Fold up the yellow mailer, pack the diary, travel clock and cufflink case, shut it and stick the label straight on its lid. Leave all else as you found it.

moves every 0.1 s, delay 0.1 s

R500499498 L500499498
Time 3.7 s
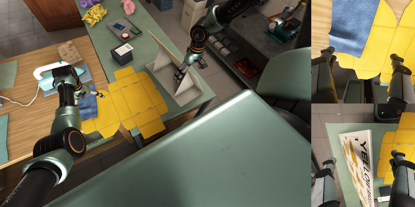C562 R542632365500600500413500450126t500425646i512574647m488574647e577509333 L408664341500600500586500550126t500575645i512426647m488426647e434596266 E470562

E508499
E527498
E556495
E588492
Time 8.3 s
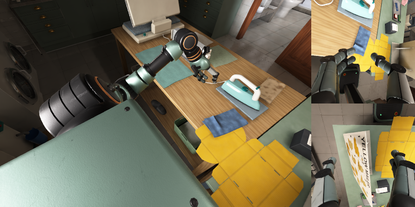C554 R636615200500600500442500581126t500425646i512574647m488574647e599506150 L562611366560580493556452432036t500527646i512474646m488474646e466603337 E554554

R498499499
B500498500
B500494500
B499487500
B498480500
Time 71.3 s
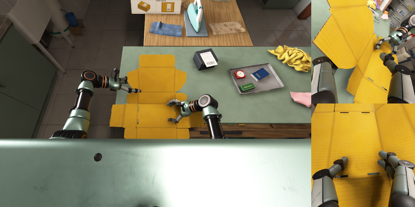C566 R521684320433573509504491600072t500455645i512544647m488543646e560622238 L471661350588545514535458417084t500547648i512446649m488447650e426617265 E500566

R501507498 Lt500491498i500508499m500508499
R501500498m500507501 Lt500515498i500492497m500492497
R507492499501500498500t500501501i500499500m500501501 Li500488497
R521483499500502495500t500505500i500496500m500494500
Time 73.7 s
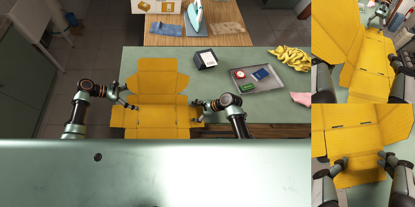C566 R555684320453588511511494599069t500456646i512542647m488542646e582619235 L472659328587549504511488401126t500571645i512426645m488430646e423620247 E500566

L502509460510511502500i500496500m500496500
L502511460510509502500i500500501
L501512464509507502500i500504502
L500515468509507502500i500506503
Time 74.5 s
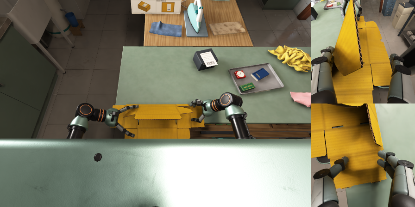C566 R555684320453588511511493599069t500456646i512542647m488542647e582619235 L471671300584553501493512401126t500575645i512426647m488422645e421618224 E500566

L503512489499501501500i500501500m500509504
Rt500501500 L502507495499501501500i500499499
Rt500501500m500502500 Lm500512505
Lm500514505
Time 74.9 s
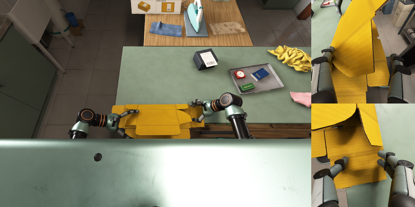C566 R555684320453588512511493599069t500456645i512542647m488542647e582619235 L471673297584554501493513401126t500575646i512426647m488420644e422618221 E500566

Lm500515506
Lm500516506
L502502500m500516506
Lm500516506
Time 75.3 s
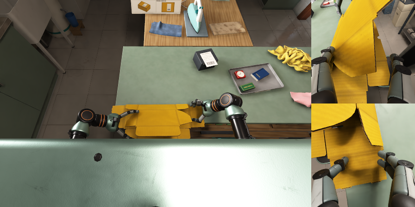C566 R555684320453588511511493599069t500456645i512542647m488543647e582619235 L471673297584554501493513401126t500575646i512426647m488422645e422618221 E500566

Lm500517505
Lm500517505
hold
hold
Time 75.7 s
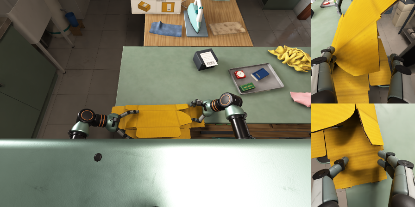C566 R555684320453588511511493599069t500456645i512542647m488543647e582619235 L471673297584554501493513401126t500575646i512426647m488427647e422618221 E500566

Rt500501501
hold
hold
hold
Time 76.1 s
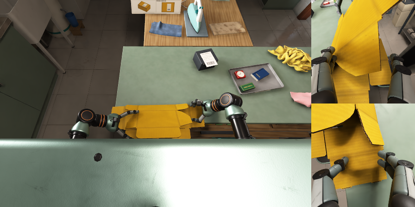C566 R555684320453588511511493599069t500456645i512542647m488543647e582619235 L471673297584554501493513401126t500575646i512426647m488427647e422618221 E500566

Rt500501502 Lm500512504
hold
hold
Rm500501500 Lm500511504
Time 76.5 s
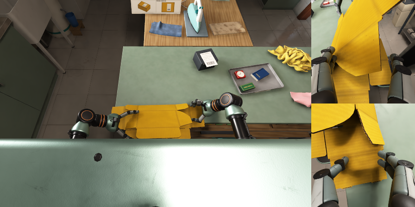C566 R555684320453588511511494599069t500456646i512542647m488543647e582619235 L471673297584554501493513401126t500575646i512426647m488427647e422618221 E500566

Rt500501501
hold
Lm500510504
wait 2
Rm500500501 Lm500510503
hold
Lm500509503
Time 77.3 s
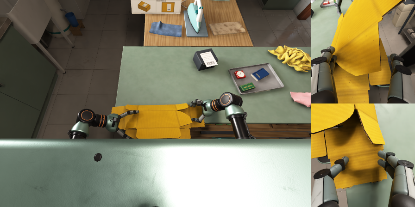C566 R555684320453588511511494599069t500456646i512542647m488543647e582619236 L471673297584554501493513401126t500575646i512426647m488427647e422618221 E500566

Rt500501500
Rt500501500
Rt500501500m500499500 Lm500508503
Rt500500501 L503499503
Rt500500501 L503491511499500499500
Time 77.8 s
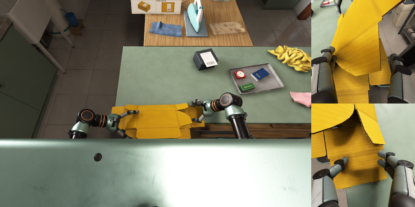C566 R555684320453588511511493599069t500456645i512542647m488543647e582619235 L471673297584554501493513401126t500575646i512426647m488427647e422618221 E500566

L503483520498499498500m500508502
L503480528494497498500
L503480532491495498500m500502500
L502483537489494497500m500499500
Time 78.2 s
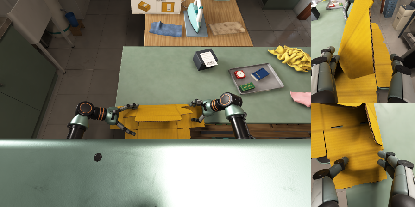C566 R555684320453588511511493599070t500456645i512542647m488543646e582619236 L472665308586552501498506400126t500575646i512426647m488434649e421619229 E500566

L501486543488493497500m500497499
Rt500501501 L500488550487489497500m500494498
L495488552487487498500m500494498
Rm500499501 L480488533492492499500
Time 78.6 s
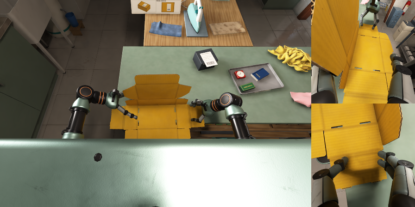C566 R555684320453588511511494599070t500456645i512542647m488543646e582619235 L471659328587548505513487402126t500575646i512426647m488429648e422620247 E500566

L470488514
L478493503
hold
Rt500502501
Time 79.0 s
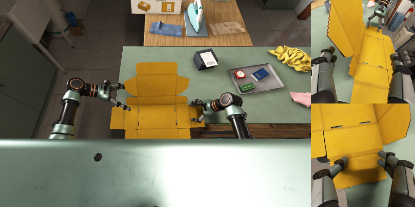C566 R555684320453588511511493599070t500456645i512542647m488543647e582619235 L463656331587548506515484402126t500575645i512426647m488427647e416618250 E500566

hold
hold
R500511498 L500501500t500499500i500501500
R500504498 L493505492t500491500i500509500m500509500
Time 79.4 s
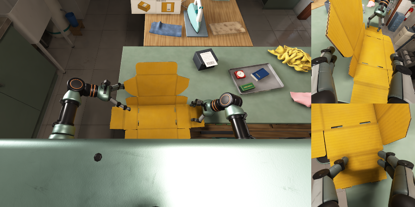C566 R555684320453588511511493599070t500456645i512542647m488543647e582619235 L462656331587548506515484402126t500575645i512426647m488427647e416618249 E500566

R498495498502500500500t500505501i500496500m500495501 L486511483t500488500i500512500m500511500
R491489499506493501500t500512500i500488500m500488500 L482516471t500489500i500511500m500511500
R484486500511485503500 L483519460501499500500t500491499i500510499m500510499
R477485499514479504500t500512499i500488500m500488499 L491522451508495501500t500493500i500511500m500510500
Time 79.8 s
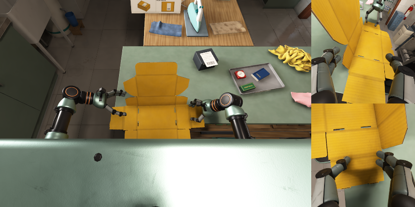C566 R551680318450586513501486599052t500465646i512534647m488534647e581619232 L455662319587548506516485402105t500562646i512440647m488440647e408616237 E500566

R472485499517475504500t500513500i500488500m500487500 L501524444516491503500t500494500i500511500m500510500
R471488500518475504500t500513500i500488500m500487500 L514521445521489504500t500494500i500505500m500504500
R471492500518476504500t500506499i500495499m500495499 L524518448524487506500t500493500i500504500m500504500
R472496500518478503500t500503500i500497500m500497500 L529517454523486508500t500493500i500503500m500504500
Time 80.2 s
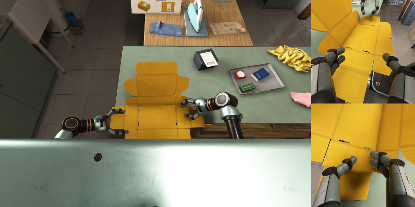C566 R538675320441579514467460586026t500478646i512522647m488521647e575621232 L460672297581548534531515406089t500554646i512449647m488448647e410609206 E500566

R472499500518479503500t500506498i500496499m500496499 L532517457522486509500t500499500
R474502500517481503500t500516495i500488497m500488497 L531516464520488509500t500499500
R477504500516483503500t500504499i500497499m500497499 L528517470517490509500i500500499m500499500
R477505500516483503500t500509497i500492498m500492498 L527518474515490509500t500495500i500505500m500504500
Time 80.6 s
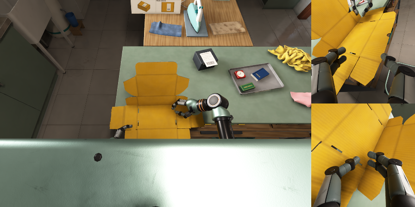C566 R526675320433573515448439560009t500489643i512515645m488514645e565622232 L473679282566543562543546422083t500552646i512452647m488451647e433602186 E500566

R476506500516483503500t500492503i500503502m500504502 L527520480514490509500t500499500i500501500m500500499
R477508499517484502500 L526520487513491509500t500493500i500506500m500506500
R479508499516486502500 L517515493509494506500t500500499i500498500m500499500
R483508499514488502500 L507506497t500501500
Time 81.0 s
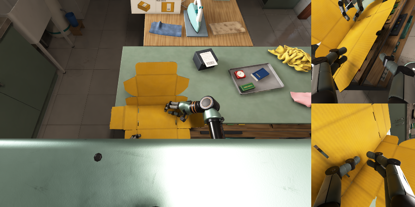C566 R516678319427566515440426529018t500482645i512517647m488517647e559622233 L482687275551537577547563439075t500547646i512455646m488454647e451600185 E500566

R490509500508493501500 L500501499500501501500t500502500
R497511500503498500500 L499500500t500501500
R504514500 L499500508
R508516500 L499499517
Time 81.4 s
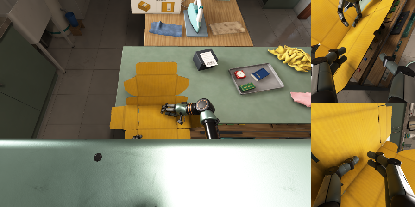C566 R514683320425564516439423519016t500485644i512517647m488518647e558622234 L483687276552537577546564438080t500549645i512452647m488452647e452601186 E500566

R508514500 L499499523
R505511500t500490503 L500500524
Rt500487503 L500495517500500500500
Rt500485504 L501488507t500499500i500501500m500502500
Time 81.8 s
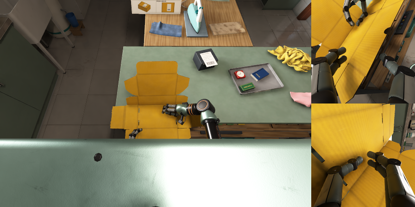C566 R516684321426565516438424520010t500491643i512517647m488518647e560622236 L483686286552537577546564439080t500549645i512452647m488452647e452604190 E500566

Rt500482504 L502483502498501499500t500496500i500503500
Rt500480505 L502480502496503497500t500498500i500502500m500501500
Rt500478505 L502479505495504496500t500496500i500503500m500502500
Rt500476505 L502479510494505496500t500489500i500507500m500508500
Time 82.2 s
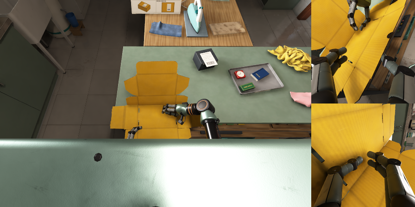C566 R516684321426565517438424520010t500490643i512517647m488518647e559622236 L483678286556539573546559434077t500548645i512454647m488453647e451601186 E500566

Rt500475505 L502479514493505495500t500479498i500514499m500515499
Rt500473505 L502480517493505495500t500472496i500519498m500519498
R504511499t500472505 L501483521493506496500t500478496i500513498m500513498
Rt500470505 L501486524493506496500t500503501i500497501m500497501
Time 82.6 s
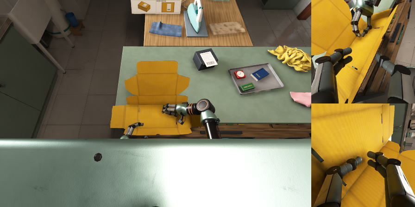C566 R515683321425564517438424520012t500488643i512517647m488518647e559622236 L484671292564542564543550424042t500530644i512471645m488471645e448603188 E500566

Rt500469505 L501491526494506497500t500510501m500492501
Rt500468505 L501494528494505497500t500508501i500496501m500496501
Rt500467505 L502498530495504498500t500503500i500499500m500498500
Rt500466505 L503503530496504499500t500502500i500502500m500502500
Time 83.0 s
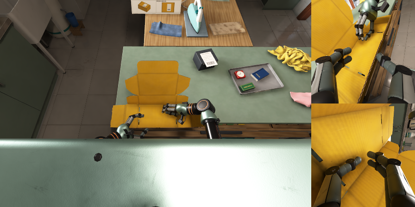C566 R516683321425564517439423519014t500487642i512517647m488518647e560622236 L484668302571544555538541417058t500541645i512465646m488465646e444610198 E500566

Rt500465505 L503507528497504499500t500495500i500503500m500503500
Rt500464505 L503510525498503500500t500493500i500504500m500504500
Rt500463505 L503512520498501501500t500492500
Rt500462505 L502511516
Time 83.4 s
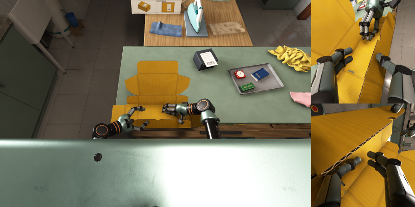C566 R515683321425564517439423519014t500486643i512517647m488518647e560622236 L484671311573546550535537414052t500538645i512468646m488468647e442616209 E500566

Rt500461505 L501508511
L501504506t500497500i500498500m500498500
Rt500460505 Lt500496500
Rt500459505
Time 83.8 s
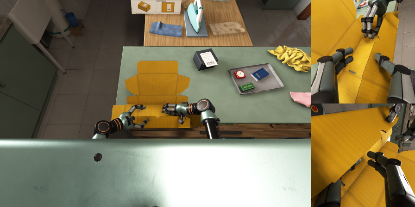C566 R515683321425564517439423519015t500485643i512517647m488518647e560622236 L484673313573546550535537414052t500536646i512467646m488467647e442617211 E500566

Lt500495500
Rt500459505
Rt500458505 Lt500495500
Lt500495500
Lt500494499
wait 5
Lt500495499
L501501503
L501495494
L502489483502498500500
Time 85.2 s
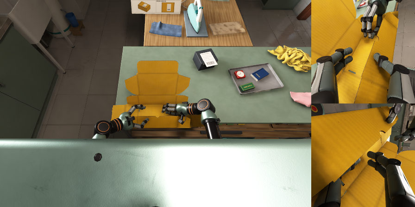C566 R515683321425563517439423519016t500485644i512517647m488518647e560622236 L484672313573546550535537414049t500533645i512467646m488467647e442616209 E500566

L502489473504497500500t500497500
L502493467505495501500
L502500466506494502500t500499500
L502506468506493503500t500501500
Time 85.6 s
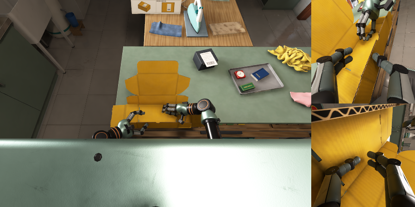C566 R515683321425563517439423519016t500485644i512517647m488518647e560622236 L484668300570544557539543418046t500530645i512467646m488467647e446608194 E500566

L502506479504495502500t500503500
L502504493502498501500t500504500
L501501502
hold
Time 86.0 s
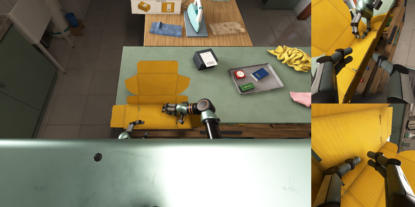C566 R515683322424563517439423518016t500485644i512517647m488518647e560622236 L484670292565542563543548423049t500533645i512467646m488467647e448603189 E500566

hold
hold
L502501503
L503501504
L503500504
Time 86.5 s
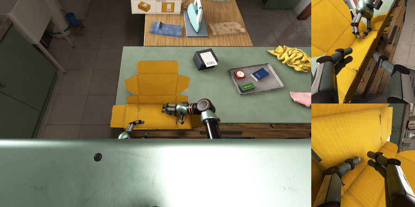C566 R515683321425563517439423519016t500485644i512517647m488518647e560622236 L484670292565542563542548423050t500534645i512467646m488467647e448604189 E500566

hold
hold
L501499502500501501500i500501500m500501500
L495493498501504504500t500496500i500505500m500505500
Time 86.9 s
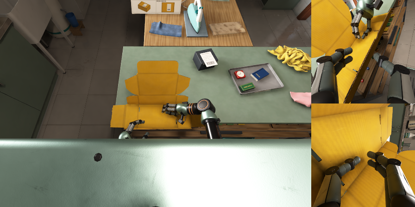C566 R515683321425563517439423519016t500485644i512517647m488518647e560622236 L485670292565542563542548423050t500534645i512467646m488467647e448604189 E500566

L486486495502509507500
L476480501503514511500i500505500m500505500
L469479511504517513500t500496500i500505500m500505500
L467485528506520515500t500496500i500505500m500505500
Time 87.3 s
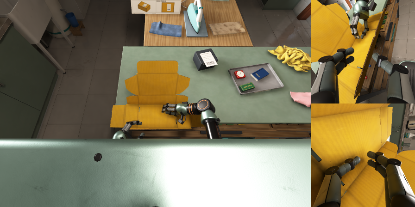C566 R515683322424563517439423518016t500485644i512517647m488518647e559622237 L476663292569549554523556420042t500530645i512472646m488472647e430603190 E500566

L470494542507521515500i500505500m500505500
L474500550507522514500t500496500i500505500m500505500
L478504553506524513500t500496500i500504500m500505500
L481507554506525512500i500504500m500505500
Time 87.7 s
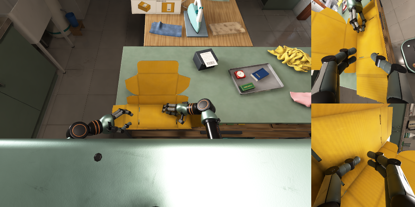C566 R516683321425563517439423519016t500485644i512517647m488518647e560622236 L464661308572559536484565426031t500526645i512478646m488477647e412613214 E500566

L483509554507525511500t500496500i500504500m500505500
L485511553507525510500t500496500i500504500m500505500
L487513553507525509500i500504500m500505500
L492515549506523507500t500496500i500504500m500505500
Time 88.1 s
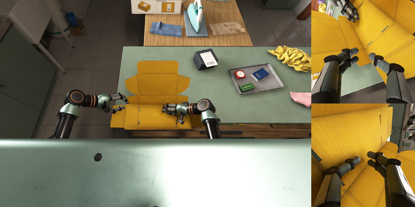C566 R516683321425564517439423519016t500485644i512517647m488518647e560622236 L455666330573567515449567446022t500521645i512482646m488483647e416618247 E500566

L495518545506522506500i500504500m500505500
L502521536505520505500t500496500i500504500m500505500
L510525527505520504500t500496500i500504500
L515524515504517503500i500504500
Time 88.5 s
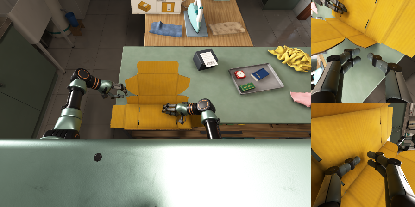C566 R516683321425564517439423519016t500485644i512517647m488518647e560622236 L454674346570571497431567472013t500517645i512487646m488489647e424613275 E500566

L517520504503514502500t500496500
L512511491503509502500t500496500
L504501479504503501500
L500496470505500501500t500498499i500503499m500503499
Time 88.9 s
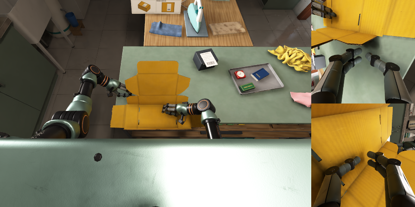C566 R515683321425564517439423519016t500485644i512517647m488518647e560622235 L459681345567573488426566489006t500513645i512490646m488490647e428613275 E500566

L500498467506500500500t500493497i500507497m500507497
L503502467507500500500t500491496i500509497m500509497
L509504468510500500500t500493497m500506497
L517503470512500499500i500503499m500503499
